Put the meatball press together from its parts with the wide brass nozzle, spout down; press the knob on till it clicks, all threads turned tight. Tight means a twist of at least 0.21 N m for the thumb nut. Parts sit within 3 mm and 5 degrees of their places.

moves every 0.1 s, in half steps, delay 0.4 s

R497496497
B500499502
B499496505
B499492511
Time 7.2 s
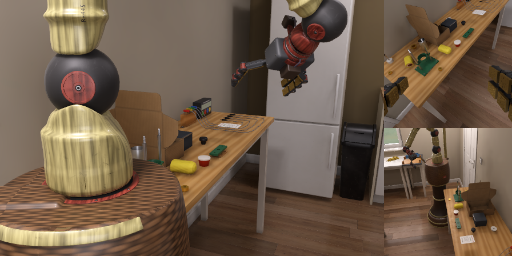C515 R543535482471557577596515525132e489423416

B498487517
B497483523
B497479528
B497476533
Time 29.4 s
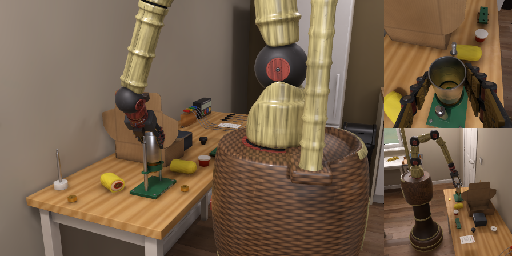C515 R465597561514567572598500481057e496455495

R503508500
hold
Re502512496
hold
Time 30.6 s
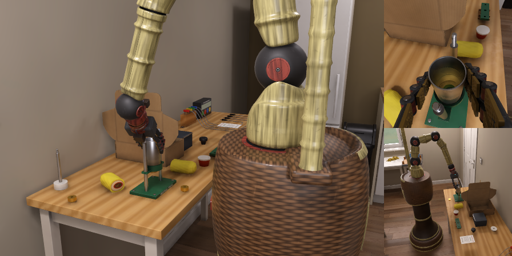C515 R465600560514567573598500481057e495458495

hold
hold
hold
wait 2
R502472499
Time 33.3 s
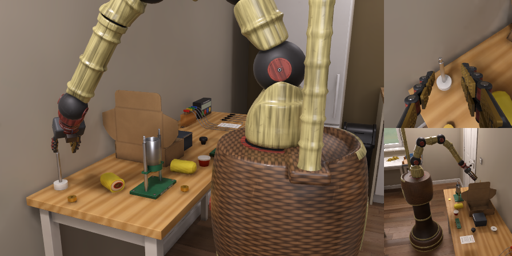C515 R385600552460565564585499553048e476471492

hold
hold
R503498503
hold
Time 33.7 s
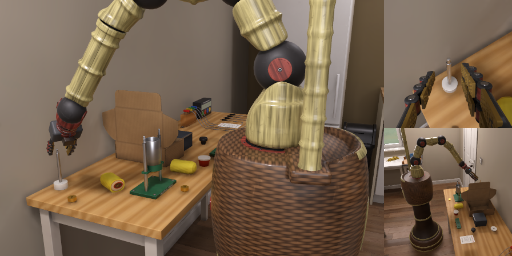C515 R385601552459565564584500555048e476472493

hold
hold
R495508515
R488518529
R485524534498498501500
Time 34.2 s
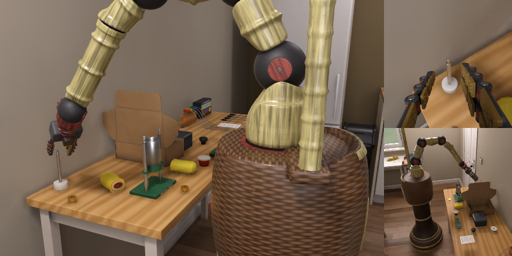C515 R385601553459565564584500555048e476472493

R484522530500498503460
R488522526501500502460
R490518519500500500460
R494508511
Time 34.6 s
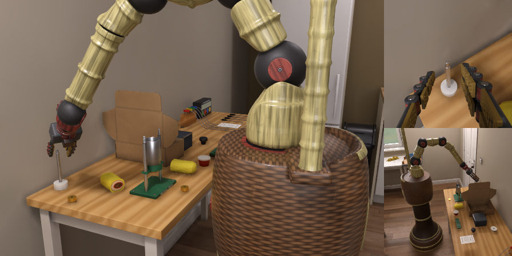C515 R381605558458565563583500555048e474477496

R500500503500500500460
R504496499501500502463
R504496499
hold
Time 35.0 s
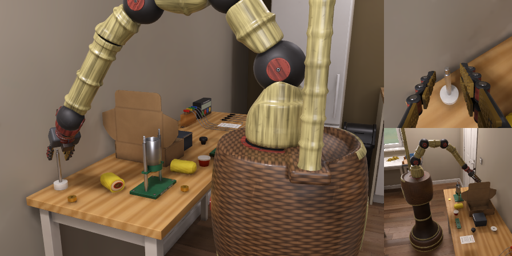C515 R379609562458565563584500555037e471482499

hold
R503472500500502500500
R510446502500506500500
R527420506500512500500
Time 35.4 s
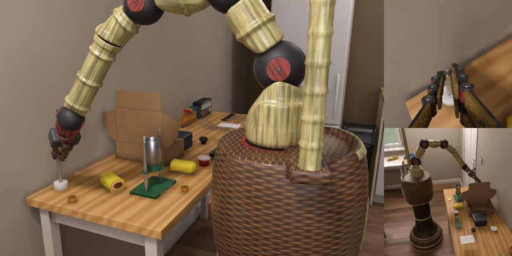C515 R379609562458565564584500555012e471482498

R550410509500518500500
R566404512500522500500
R576404514500526500500
R578408517500532500500
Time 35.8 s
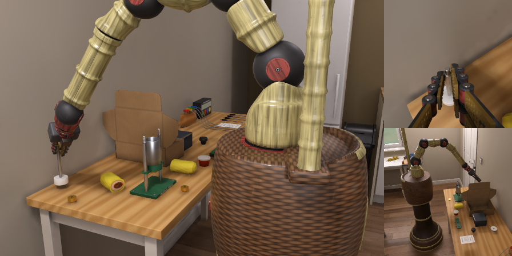C515 R381600563461565565586500551011e474474497

R578412520502536499500
R580414518502530499500
R584414514500522500500
R593418509500516500500
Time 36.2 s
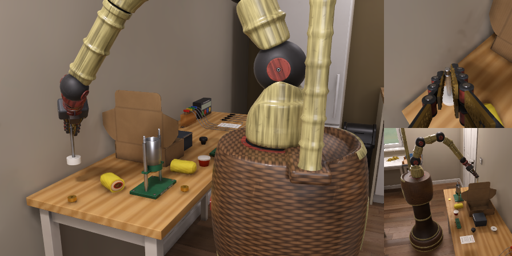C515 R397581565473565571594501535011e483458495

R600424503500514500500
R604436495502514499500
R607446489502514499500
R609456485500514497500
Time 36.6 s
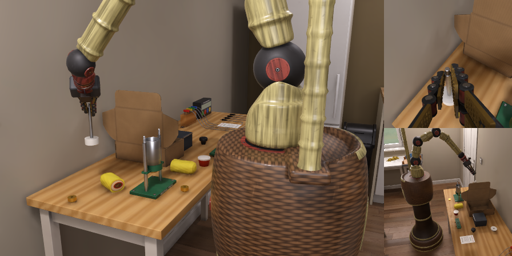C515 R417562568486565575598500518011e495444493

R611464481499514498500
R615472477500516500500
R614480475500516500500
R601496476500518497500
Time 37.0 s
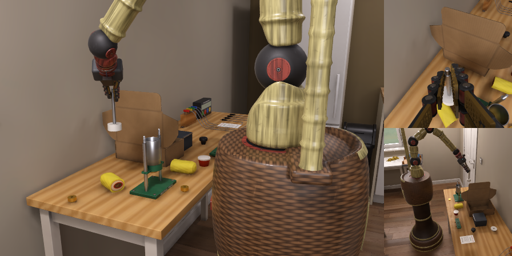C515 R439551565493565576600500509011e512433489

R579512482500520497500
R543530489500514500500
R514536498500506500500
R503524500
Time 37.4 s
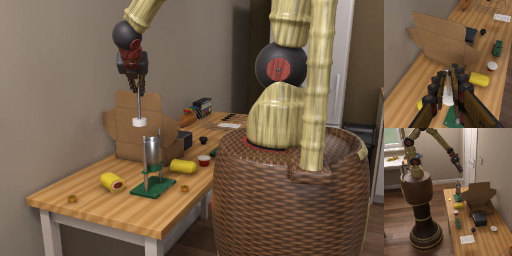C515 R462549560502565576600500497011e526427484

R503506500
hold
hold
hold
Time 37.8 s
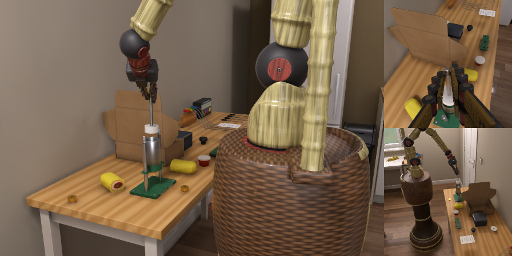C515 R465555559506565576600499493011e523429485

hold
hold
R500496500
hold
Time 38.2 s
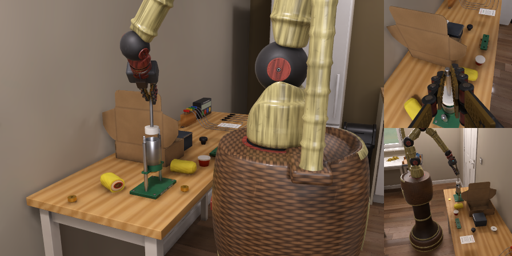C515 R465555559506565576600500493011e524429484

hold
hold
R503510497
R502522499502500499500
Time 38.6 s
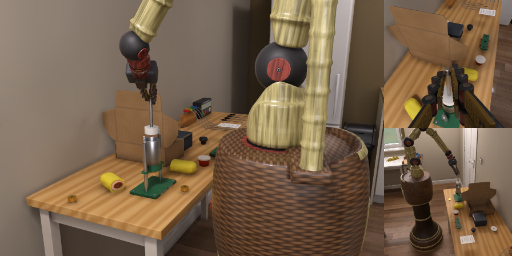C515 R465555559506565576600500493011e523429484

R502522499
R500516500
R503514500
R506516500
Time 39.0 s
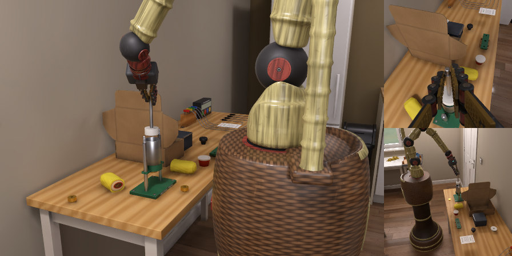C515 R465559559506564576600499493011e521430485

R504514499
R503512497
R502508499
R503502500
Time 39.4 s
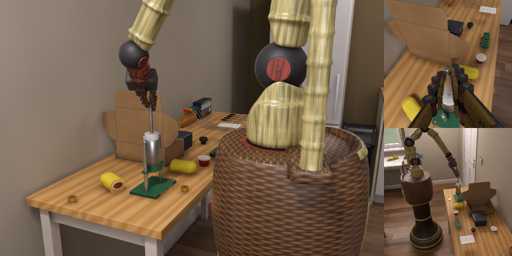C515 R465563559506564576600499493011e519432486

hold
hold
hold
hold
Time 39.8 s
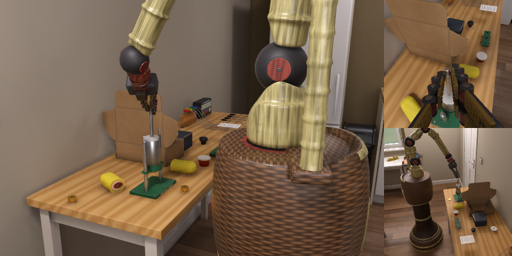C515 R465565559506564576600499493011e517434486

R504496499
hold
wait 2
R503518500
R503542500
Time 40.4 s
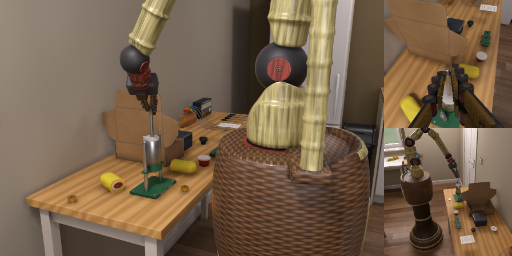C515 R465564559506564576600499493011e518434486

R503558500
R502562499
R503560500
R504554499
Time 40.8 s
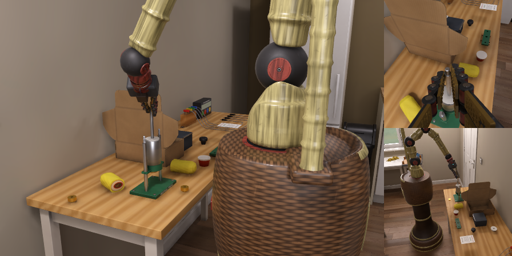C515 R465569559506564576600499493011e514436487

R504538499
R503524497
R502510499
hold
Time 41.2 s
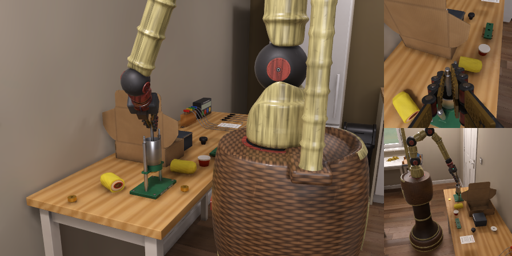C515 R465583559506564576600499492011e506445490

hold
R503498500500500500500
hold
hold
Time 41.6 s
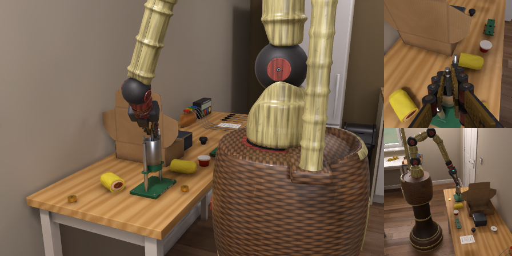C515 R465586559506564577600499493011e504447491

hold
R503496500
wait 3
R503498500500500500511
hold
hold
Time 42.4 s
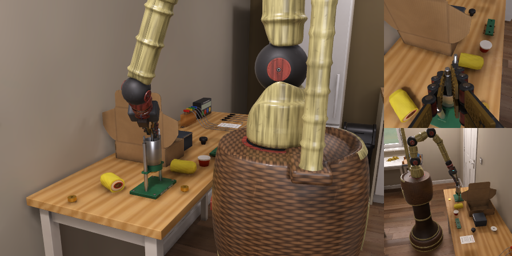C515 R465586559506564576600499493011e504447491

hold
hold
hold
hold
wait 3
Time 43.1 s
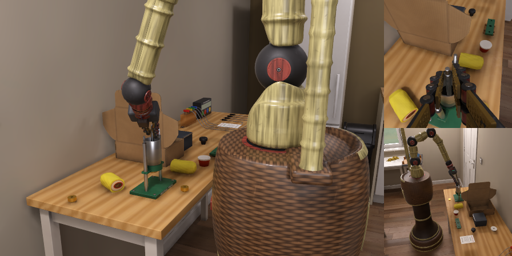C515 R465586559506564576600499493022e504447491

R501478483498500501540
R502458469498500501540
R515434468497504500540
R535424480494508500540
R560432514491510502538
R581452551489514502500
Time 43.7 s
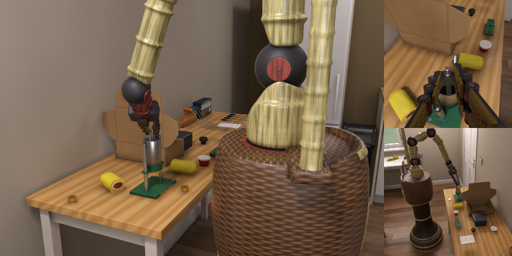C515 R465582556506565576600500493022e507444488

R588482577486514502500
R583508587486514502500
R576526588489512502500
R570536587490512501500
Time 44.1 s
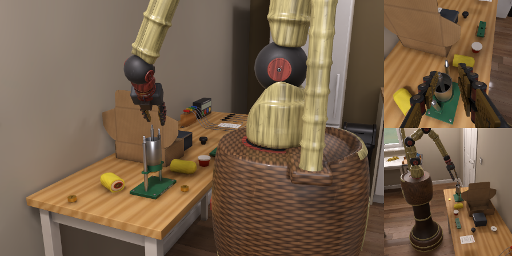C515 R477569557510569572599500486050e521432487

R569542586489512502500
R569544586487510503500
R569542589484512506500
R567542590480514507500
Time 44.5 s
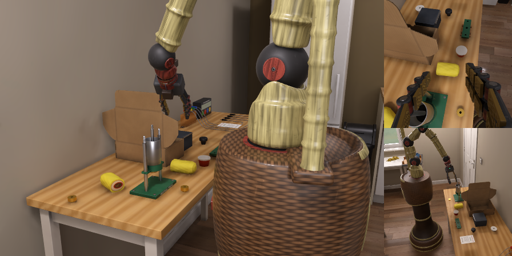C515 R493574576515576563597500477064e526432497

R557542591477512507500
R549544590477510507500
R543548590480508507500
R542552588482506507500
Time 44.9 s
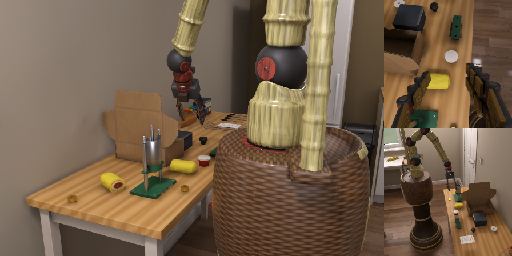C515 R505582592517583553595500469064e527436514

R541554587487504506500
R541556587487502506500
R539558588487502506500
R539560588487502506500
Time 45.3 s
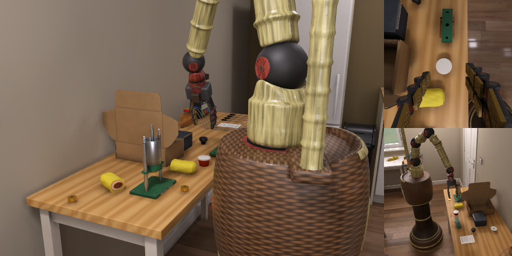C515 R515593612515592536593499463064e528442539

R538562586485500507500
R538562584485500507500
R534560576484502509500
R529554564482502510500
